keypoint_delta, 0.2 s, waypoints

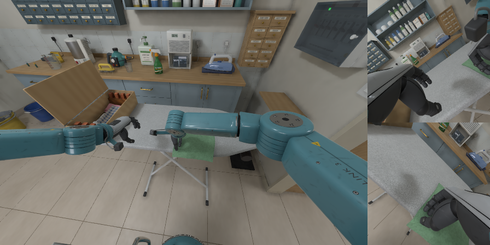R -33 493 358, -3 97 -22, 13 22 97, 13, tips 15 33 124, 21 62 125, 4 61 126. L -219 408 366, 19 94 29, -11 32 -94, 53, tips 14 -12 124, 22 -81 126, 4 -81 125. Base. Head 6 43. Camera 1394, 0 68 73, 100 0 0

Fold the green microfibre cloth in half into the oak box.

R506487492498504508499502520t500497500i500502500m500504500 L506503496501500501503494509t500500500i500500500m500500500 B500500500
